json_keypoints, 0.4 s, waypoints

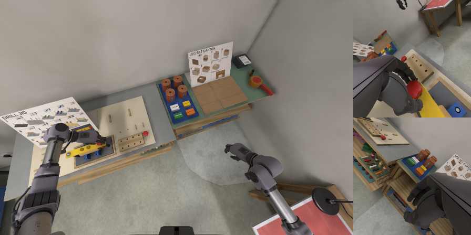R 310 -319 187, 0 0 -100, 82 57 0, 22, tips 15 29 124, 22 66 126, 5 65 125, -11 40 66, -27 38 60. L 386 510 152, -1 2 -100, -19 98 2, 45, tips 15 -17 124, 23 -77 125, 5 -78 126, -11 -41 61, -27 -38 56. Base. Head 0 66. Camera 220 0 928, 41 0 -91, 0 -100 0
{"right": {"points": [310.0, -319.2, 307.5, 292.6, -331.1, 187.5, 326.9, -307.1, 187.4], "thumb": [14.9, 28.7, 124.1], "index": [22.1, 65.9, 125.5], "middle": [5.0, 65.1, 125.3], "ring": [-11.3, 40.3, 66.1], "little": [-27.1, 37.7, 59.5]}, "left": {"points": [387.2, 508.3, 271.5, 379.9, 542.3, 152.1, 392.3, 478.1, 151.0], "thumb": [14.6, -16.8, 124.3], "index": [23.2, -76.6, 125.3], "middle": [5.0, -77.8, 125.7], "ring": [-11.5, -40.7, 61.3], "little": [-27.3, -38.5, 56.0]}, "base": [0.0, 0.0, 0.000], "head": [0.000, 1.149]}

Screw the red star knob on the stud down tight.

{"right": {"points": [310.0, -319.4, 307.6, 293.0, -331.4, 187.6, 326.9, -307.6, 187.5], "thumb": [15.0, 29.4, 124.1], "index": [22.6, 66.7, 125.3], "middle": [5.0, 65.0, 125.1], "ring": [-11.4, 40.3, 65.8], "little": [-27.3, 37.5, 58.9]}, "left": {"points": [388.2, 508.4, 271.5, 360.3, 526.1, 151.7, 415.7, 492.3, 151.4], "thumb": [14.6, -16.9, 124.3], "index": [22.8, -77.1, 125.3], "middle": [5.0, -76.8, 125.7], "ring": [-11.3, -40.0, 66.1], "little": [-27.1, -37.8, 59.0]}, "base": [0.1, 0.1, 0.000]}
